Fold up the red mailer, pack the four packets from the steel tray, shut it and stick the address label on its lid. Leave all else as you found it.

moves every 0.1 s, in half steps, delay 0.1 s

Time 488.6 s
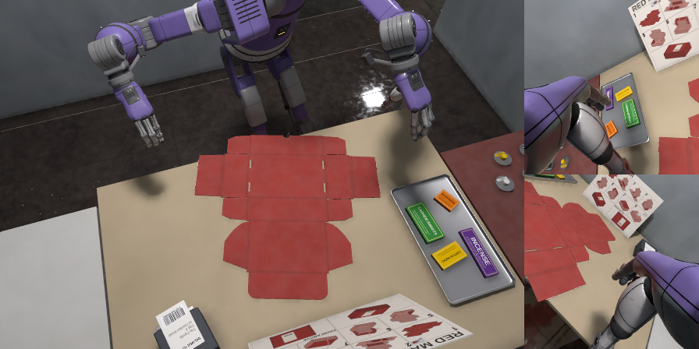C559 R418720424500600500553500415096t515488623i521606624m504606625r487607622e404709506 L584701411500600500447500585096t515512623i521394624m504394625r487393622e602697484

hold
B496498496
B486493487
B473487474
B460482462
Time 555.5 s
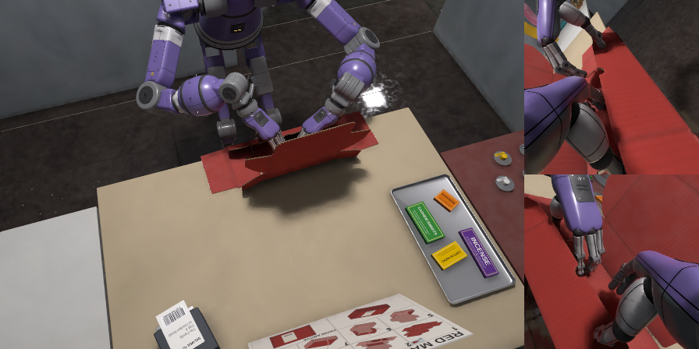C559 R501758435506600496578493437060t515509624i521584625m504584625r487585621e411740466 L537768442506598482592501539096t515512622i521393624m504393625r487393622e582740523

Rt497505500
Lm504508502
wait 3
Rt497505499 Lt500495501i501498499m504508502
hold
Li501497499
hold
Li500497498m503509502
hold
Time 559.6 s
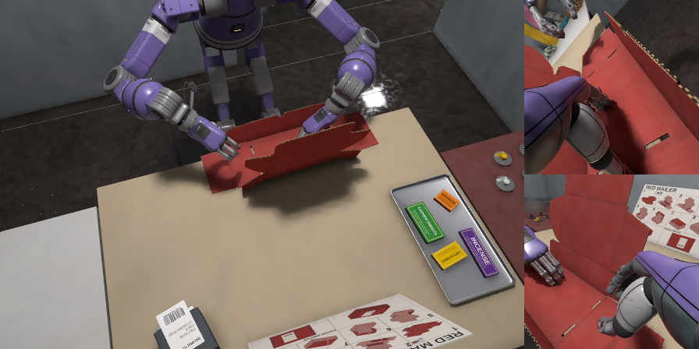C559 R471742422544585527563492423040t515520624i521575625m504576625r488578621e386734476 L537768442506598482592502539096t515511622i521394624m504394626r487393622e582740524

R494534407515528473500
R512548402505526472500
R526556403497526474500
R534560404492526475500
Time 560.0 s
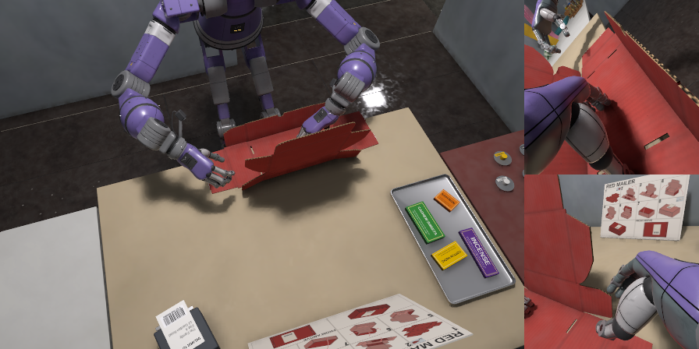C559 R469747403565571528546493411044t515517624i521576625m504577625r488578621e393738473 L537768442506598482592502538096t515511622i521394624m504394626r487393622e582740524

R534558410492524477500 Lm502507501
R524538440493516486500
hold
R503502497 Li500501501
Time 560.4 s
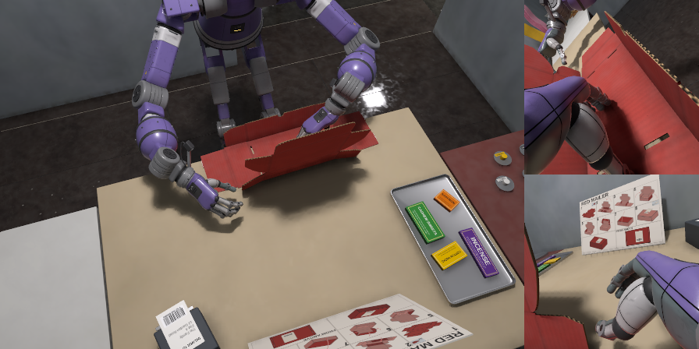C559 R476757386578560515531484406045t515517624i521576625m504577625r488578621e406744470 L537768442506598482592502539096t515511622i521394624m504394625r487393622e582740523

Lt502497501m502507502
hold
hold
Lm502506502
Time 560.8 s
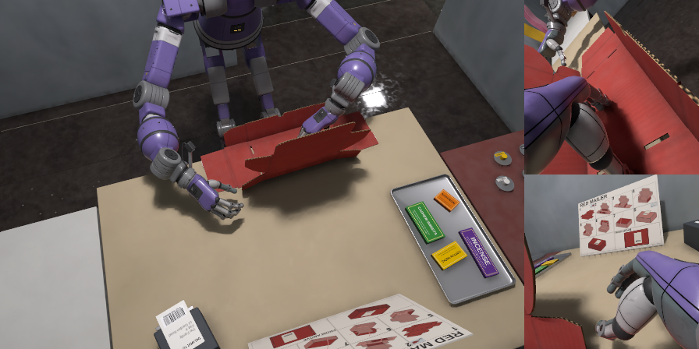C559 R476757386578561514530483406045t515517624i521576625m504577625r488578621e406744471 L537768442506598482592502538096t515512622i521395624m504395625r487393622e582740523

R503502497
hold
hold
R501502498 Li500499500m502505502
hold
hold
hold
hold
hold
Lm502504501
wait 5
Li500498499
Lm501503501
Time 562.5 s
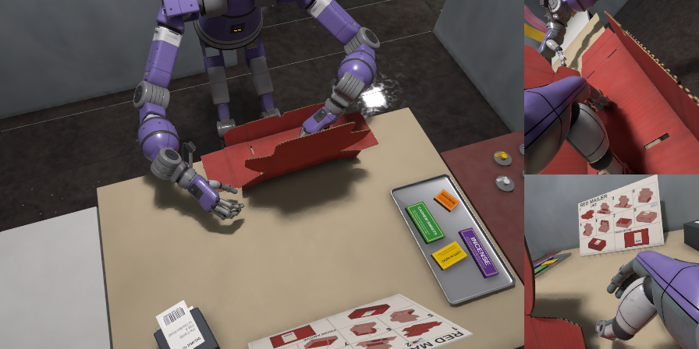C559 R476758385578561514530483406045t515517624i521576625m504577625r488578621e406744470 L537768442506598482592501538096t515511622i521395624m504394625r487393622e582740523

hold
Lt503497501
hold
Li501497499m502503502
hold
hold
hold
Lm502502501
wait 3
R530518506486500498500
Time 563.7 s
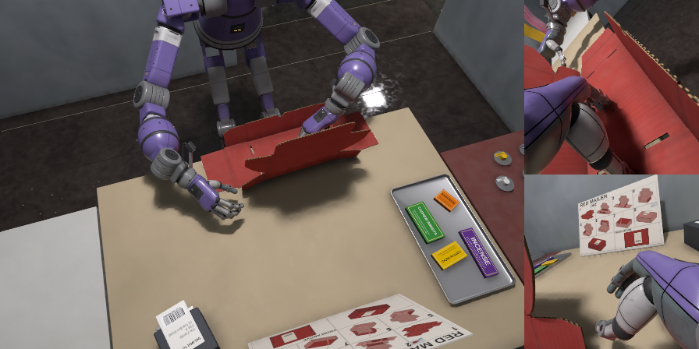C559 R476758385578561514530483406045t515517624i521576625m504577625r488578621e406744470 L537768442506598482592501538096t515511623i521393624m504394625r487393622e582740523

R556532517472498497500 Lm501502501
R549532534474498497500 Li499500500
R519518544484498498500
R498510555e456522540
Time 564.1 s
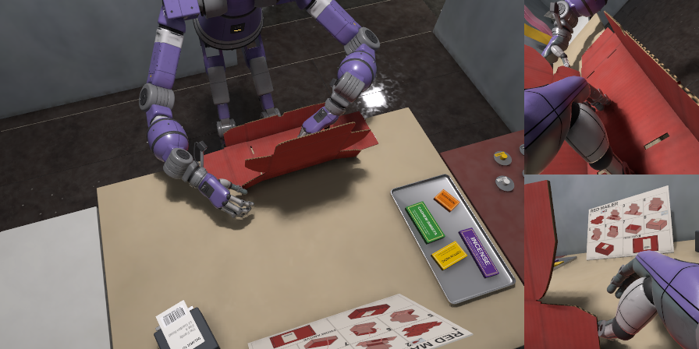C559 R484762389579561506530469410044t515517624i521576625m504577625r488578621e408750475 L537768442506598482592501538096t515511623i521393624m504394625r487393622e582740523

R493506558505498497500
R499502560516498496500t500499500 Li500501500
R510498554526496495500
R526496544533496494500 Li501501500m502501501
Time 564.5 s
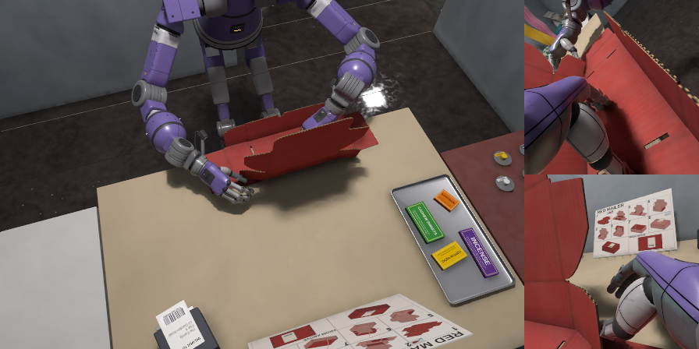C559 R483763401580559507530470409044t515518624i521576625m504577625r488578621e400754482 L537768442506598482592501538096t515511623i521393624m504394625r487393622e582740523

R537494531535496493500 Lt504498500
R550490522533498492500t502498501 Li501501501m502501502
R559490520533498494500t502502501i500497500m500497500r500498500 Li500502501
R562490515526498497500t502508500i500492500m500492500r500492500 Li500501501
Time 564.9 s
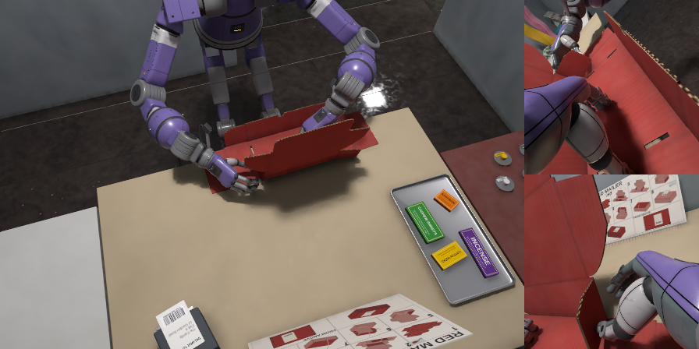C559 R490761409582552522531491406045t513517624i521576625m504577625r488578621e400753481 L537768442506598482592501538096t515511622i521394624m504394625r487393622e582740523

R560492510519500499500t501513500i501500500m500488500r500488500 L499524504
R555496504511500499500t501513500i500502500m500489500r500488500 Li500501500m501501501
R545500502t501505499i500496499m500501499r500497500
R527500499t502508497i500490498m500500498
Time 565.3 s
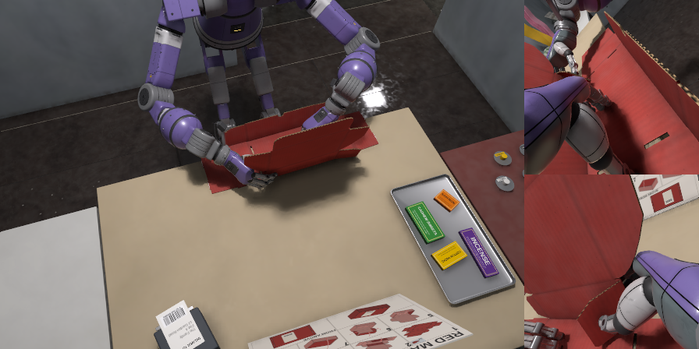C559 R502759412583547530532504405029t514527625i521575625m504567626r487566621e408753477 L537768442506598482592502538096t515511622i521396625m504394626r487393622e582740524

Rt502513495i500486498m500499498 Li500498499
Rt502513495i500491498m500498499 Li500497499
Rt501512496i499488497m500495499r500497500
Rt500507498i499488497r500495500 Li501496499
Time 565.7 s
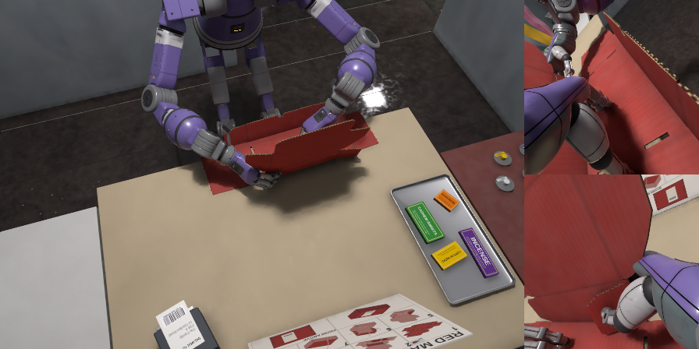C559 R505759412584546530532504405014t516538621i521567624m504566624r487567621e410753477 L537768442506598482592502538096t516511622i521397625m503394626r487393622e582740524

Rt500504500m500496500
Rt500503500i500491498m500497500r500497500 Lm502500500
Rt500505499i500491498m500497500r500497500 Lm503500500
Rt500506498i500491498m500496500r500497500
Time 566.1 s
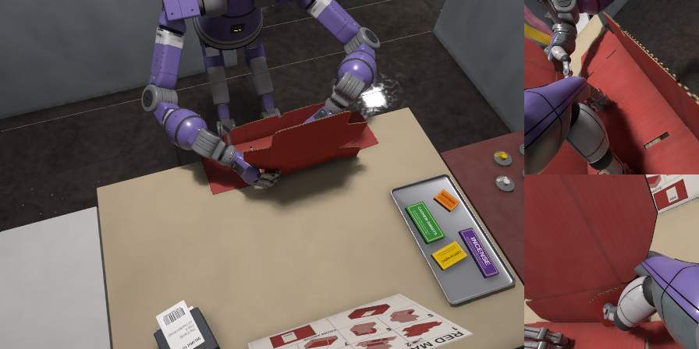C559 R505759412584546530532504405006t516541621i520561624m504562623r487562621e410753477 L537768442506598482592501538096t516511622i521393624m503394626r487393622e582740524

Rt500507498i500491498r500497500
Rt500506498 Lm503500501
R501502502t500504499i500494498 Li500501500
R495502503t500501499i500498499m500499499r500499500
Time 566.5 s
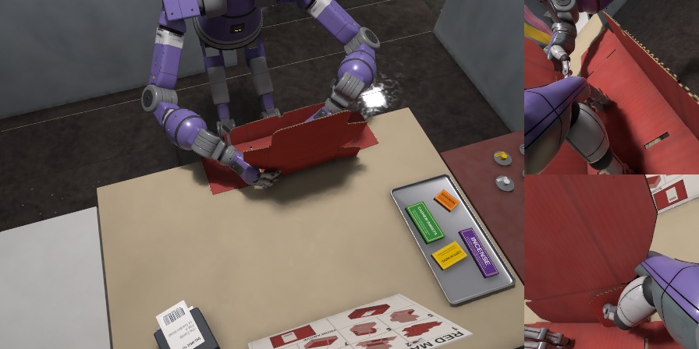C559 R505759412584546530532504405004t515541621i521561624m504560624r487560622e410753477 L537768442506598482592501539096t516511622i522393624m504394625r487393622e582740523

R485502502t500499500i500501500m500501500r500501500 Li499501500m503499501
R477502500i500502500m500502500r500502500
R470502496t500499500i500502500m500502500r500502499 Li499502500
R453502490t500498500i500502500m500502500r500502499 Li500503501
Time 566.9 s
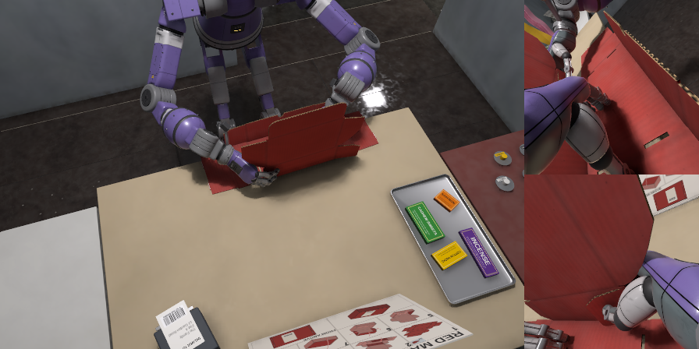C559 R503759413583546530532504405008t515539621i521562624m504562624r487562622e408753477 L538768442506598482592501539096t515511622i521393623m504393625r487393622e582740523

R436502483t500492501i500506500m500505500r500505499 Li500505502
R420502474502500501500t500481502i499514500m500511500r501510499 Li500507502
R411502470504500501500t500481502i500513500m500513500r501512500 Li500506502
R398500464508500502500i500507501m500508501r500509500 Lm502500501
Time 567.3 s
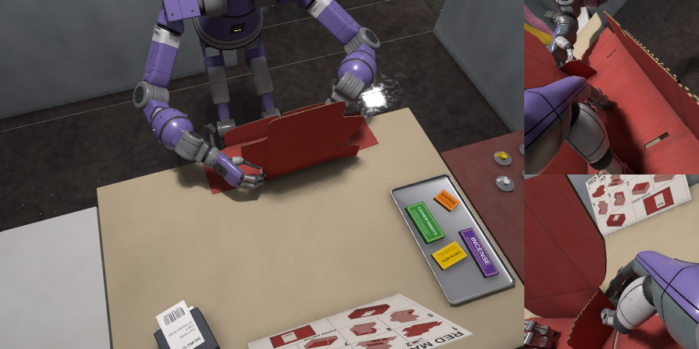C559 R491759410583547530532504405024t515531623i521570625m504569625r487568621e402752479 L538768442506598482592501539096t515511622i521396624m504394625r487393622e582740523

R400500465507500504500 Li500507502
R434500474
R476502489502500501500t500499501i500499500 Li500507502
Li501508502
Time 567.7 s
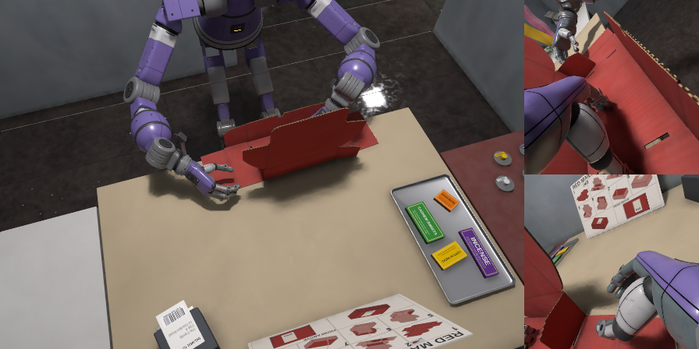C559 R472759403582547532532508406045t515518624i521577626m504577626r487577621e396748479 L537768442506598482592501538096t515511622i520397625m504394625r487393622e582740523

Lm502499501
Li501509502
Lm502498501
Li501509502
Li501510502
hold
Li501511503m502497500
Li501510502
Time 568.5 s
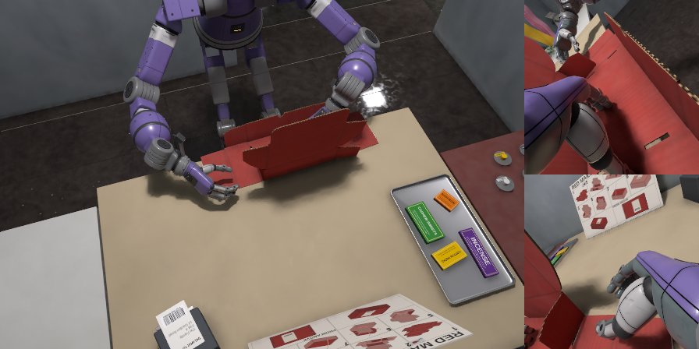C559 R472759403583546532532509406045t515517625i521577626m504577626r487577621e396748479 L537768442505598482592502538096t515511622i521399625m504395626r487393622e582740524

Li501510502m502497499
hold
hold
Li501511503m499501500
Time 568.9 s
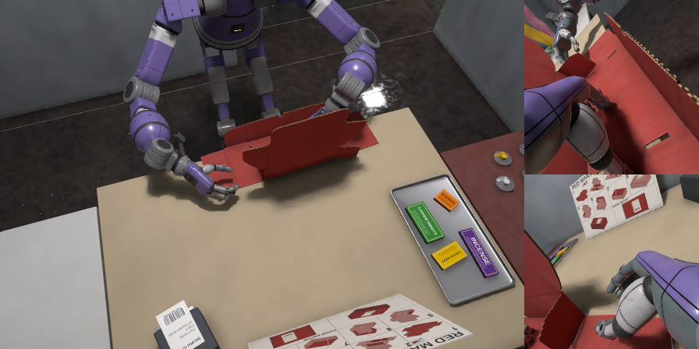C559 R472759403583546532532509406045t515517625i521577626m504577626r487577621e396748479 L537768442505598482592502538096t515511622i520399625m506392625r487393622e582740523

hold
Li502510502m498502500
Li502509502m499501500
Li503508502
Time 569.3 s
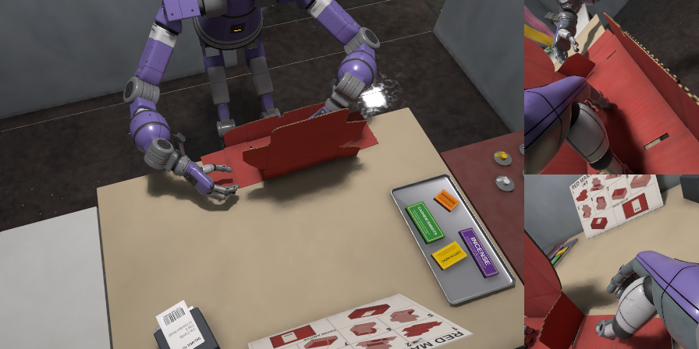C559 R472759403583546532532509406045t515517625i521577626m504577626r487577621e396748479 L537768442505598482592502538096t515511622i520399626m505393625r487393622e582740523

Li503508502
hold
Li503507502
hold
Li503507501
R495502511498500499500e483498510 Li503506501
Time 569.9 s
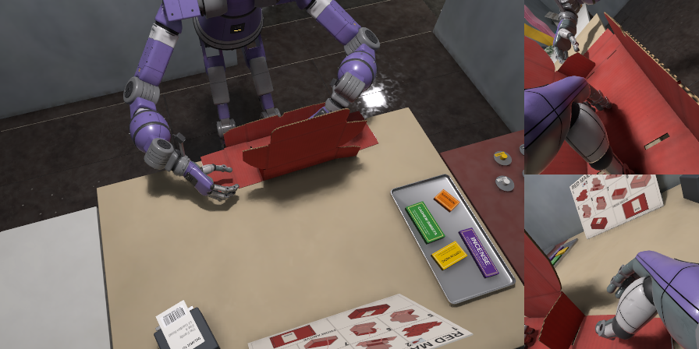C559 R472759403583546532532509406045t515517625i521577626m504577626r487577621e396748479 L537768442506598483592502538096t515511622i520399626m504393625r487393622e582740523

R480506551490500497500 Li504505501
R465510592483500495500
R459512613481498493500 Li503507502
R459510613481498493500
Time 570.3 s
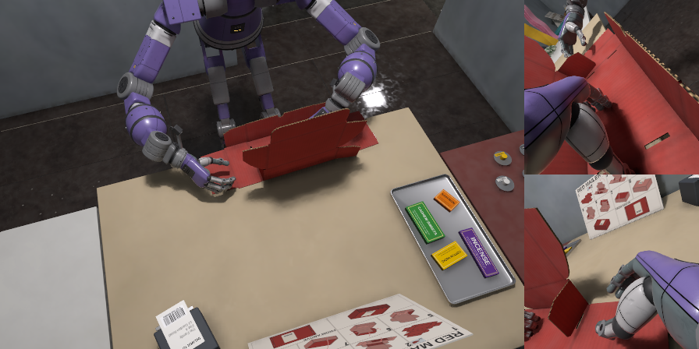C559 R468760413583547528531502405045t515517625i521577626m504577626r487577621e387750488 L537768442505598482592502538096t516511622i521398625m504394625r487393622e582740523

R459510613479498492500
R459510613479498492500
R459512615482498491500
R473510609484498491500
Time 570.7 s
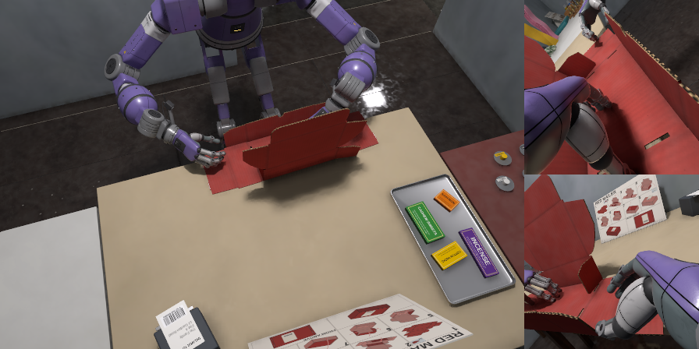C559 R459762436585547522531486406045t515517625i521577626m504577626r487577621e373751512 L537768442505598482592502538096t516511622i521399625m504394625r487393622e582740523

R512510594487498494500 Li503508502
R549504563
R568494508510498503500
R565484457523498506500
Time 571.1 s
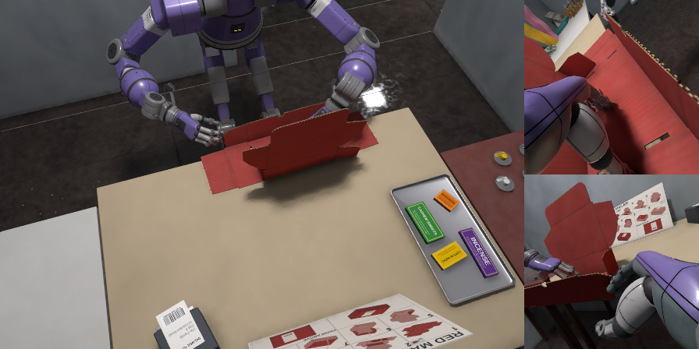C559 R460763455587546518531476408045t515517625i521577626m504577626r487577621e371752531 L537768442505598482592502538096t516511622i521399625m504394625r487393622e582740523

R556480428528500510500
R558482431525500509500
R569488452515500506500m501501500
R575496481t500505500i500497500m501495500r500497500
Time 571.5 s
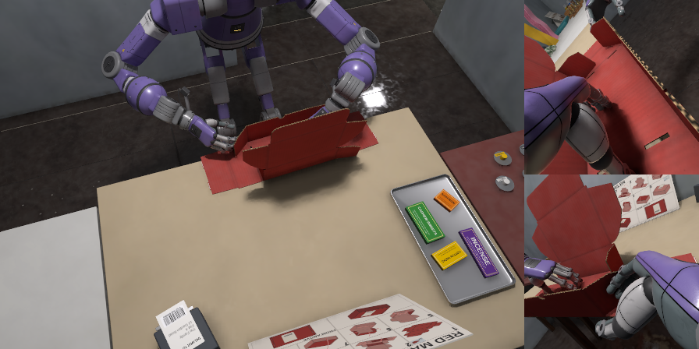C559 R473760445584547527533494406044t515517625i521575625m504577626r487577621e373750508 L537768442505598482592502538096t516511622i521399625m504394625r487393622e582740523

R574500503t500510500i500492501m500489500r500491500 Li504509502
R565502519500502500500t500512500i500489500m500487500r500489500
R551502526t500503499i500499499m500499499
R539500525t501509497i500499498m500502498r500497500
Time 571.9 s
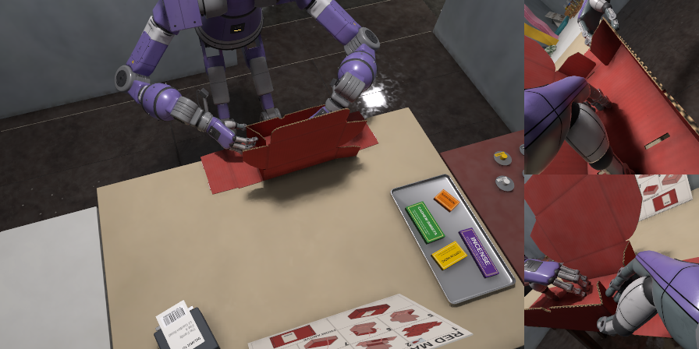C559 R488759445584547528533497406029t515524625i520567626m504567626r487569621e383756501 L537768442505598482592502538096t516511622i521399625m504394625r487393622e582740523

R521500514t502515495i500496498m500501498
Rt502513496 Li503509502
Rt501504500i500496500m500498501
R501500496t501499501r500497500 Li503510502
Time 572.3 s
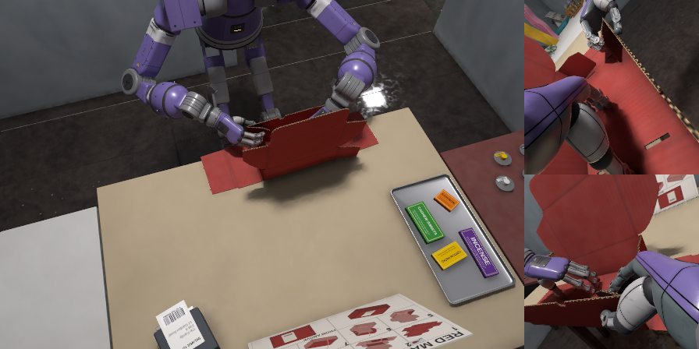C559 R493759448584547527532497405018t515533622i520565624m504567624r487566621e387759502 L537768442505598482592502539096t516511622i521399625m504394625r487393622e582740523

Ri500497500m500498501
Rt501502500m500497500r500496500
Rt501504499r500497500
Rt501505499i500497499m500498499
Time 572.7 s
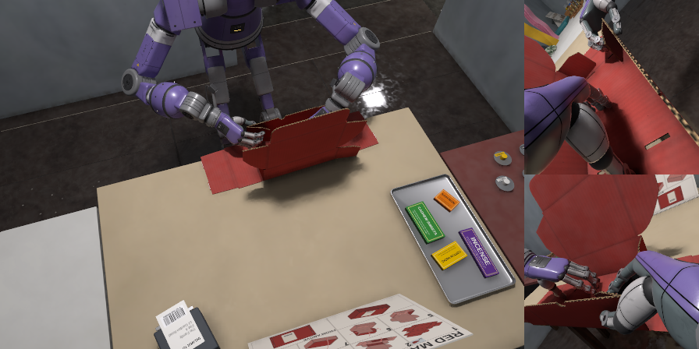C559 R493759448584547527532497405018t515531623i520563624m504565625r487563621e387759502 L537768442505598482592502539096t516511622i521399625m504394625r487393622e582740523

Rr500498500
Ri500497500m500499500
hold
R499502496t500503500i500499500
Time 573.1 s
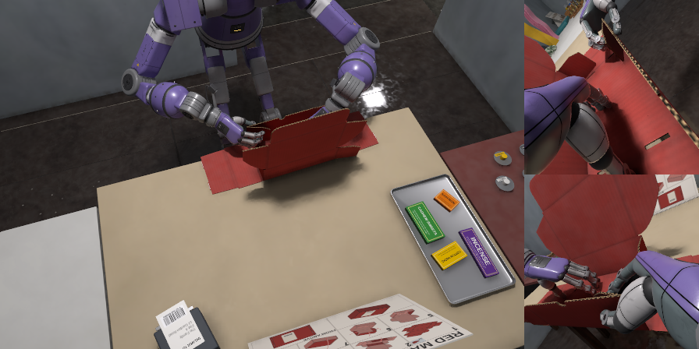C559 R493759448584547527533497405015t515532623i520561624m504563624r487560621e387759502 L537768442505598482592502539096t516511622i521399625m504394625r487393622e582740523

R492502492t500501500i500500499
R485502486t500499500i500502500m500501500r500501500
R482502483t500499500i500502500m500502500r500502500
R474500481t500499500i500502500m500503500r500503500
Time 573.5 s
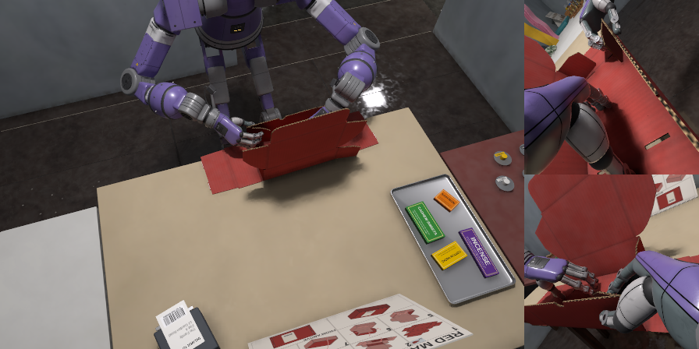C559 R491759447584547527533497405017t516530624i521562624m504563625r487560621e386758502 L537768442505598482592502539096t516511622i521399625m504394625r487393622e582740523

R458500478t500499499i500502499m500504499r500504500
R437502471t499494499i500508500m500508500r500510500
R421502469498500499500t499490500i500512501m500510501r500511500e457466515
R410500466496500499500t499490500m500508501r500511500
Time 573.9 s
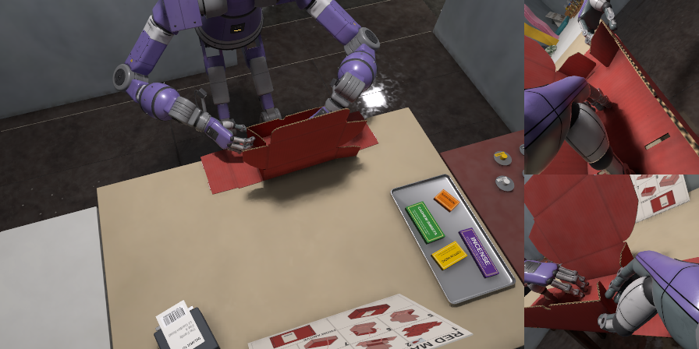C559 R483759443584547527532497405027t516525624i521567624m504568624r487566621e380753502 L537768442505598482592502539096t516511622i521399625m504394625r487393622e582740523

R402500465494500498500t500494501
R405500468493500496500m500502500
R443500481
R483502493498498499500t500501500r500501500
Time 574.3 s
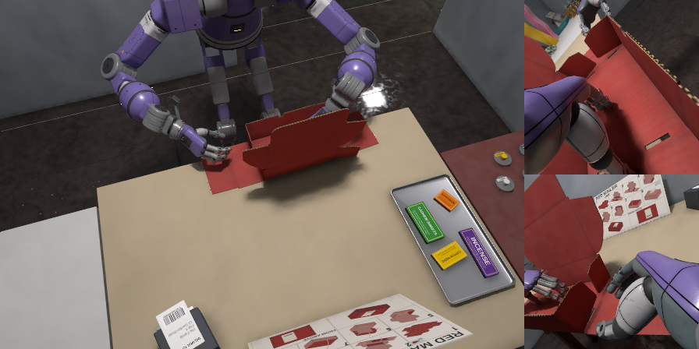C559 R463759435585547525532492406045t515516624i521576625m504576625r487577621e372748507 L537768442505598482592502539096t516511622i521399625m504394625r487393622e582740523

Li503511503
hold
Li503510502
Li503509502
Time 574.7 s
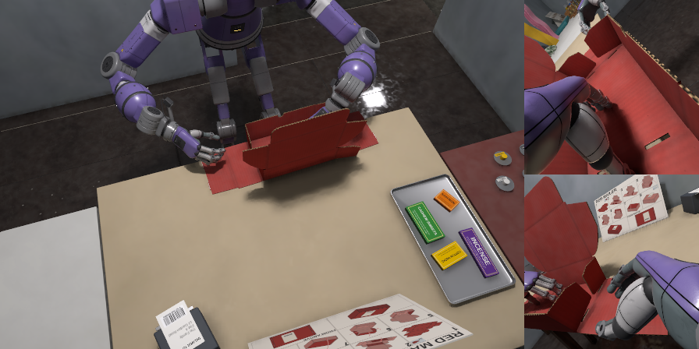C559 R461759435585547525533491406045t515517624i521577625m504577625r487577621e372748508 L537768442505598482592502539096t516511622i521399626m504394625r487393622e582740523

Li503508502
Li503508502
hold
Li503507501
Li503506501
hold
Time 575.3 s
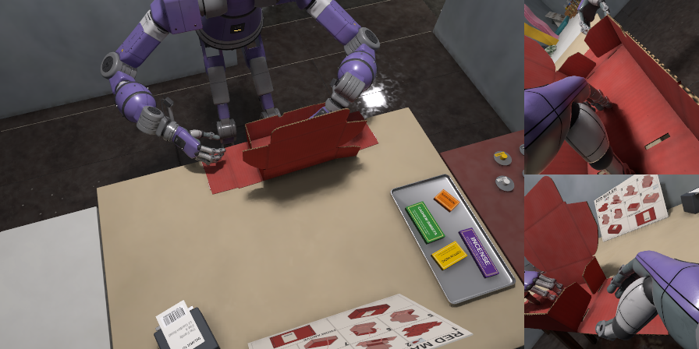C559 R461759435585547525533491406045t515517624i521577625m504577625r487577621e372748508 L537768442505598482592502539096t516511622i521399626m504394625r487393622e582740523

Li503508502
Li503507502
Li503508502
Li502509502
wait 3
Li503510502
hold
hold
Li503511503
hold
Li503510502
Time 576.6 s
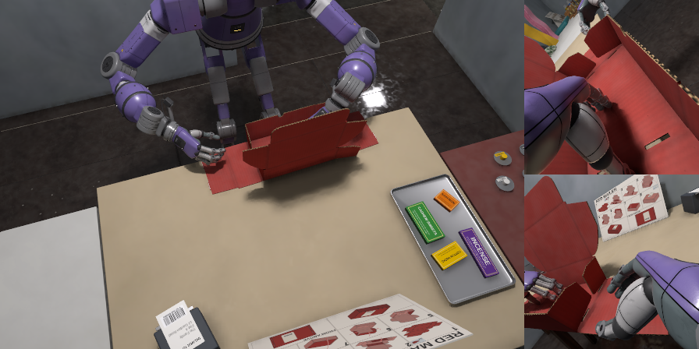C559 R461759435585547525533491406045t515517624i521577625m504577625r487577621e372748508 L537768442505598482592502538096t516511622i521399626m504394625r487393622e582740523

Li503509502
Li503508502
Li503508502
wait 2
Li503507501
hold
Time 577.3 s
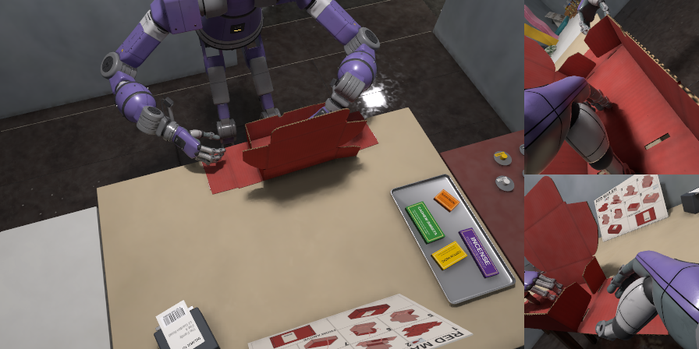C559 R461759435585547525533491406045t515517624i521577625m504577625r487577621e372748508 L537768442505598482592502538096t516511622i521399626m504394625r487393622e582740523

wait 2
Li503508502
Li503509502
Li503510503
hold
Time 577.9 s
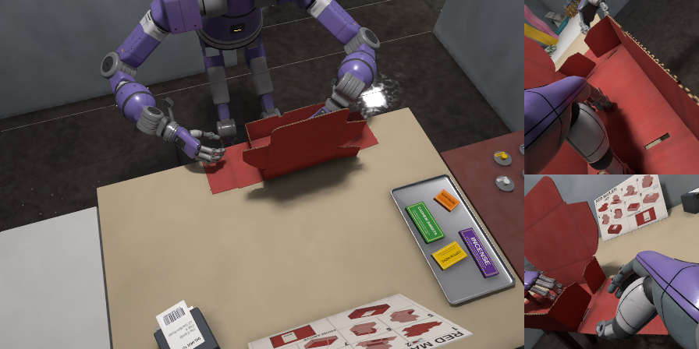C559 R461759435585547525533491406045t515517624i521577625m504577625r487577621e372748508 L537768442505598482592502538096t516511622i521399625m504394625r487393622e582740523

Li503510502
hold
Li503509502
Li503510502
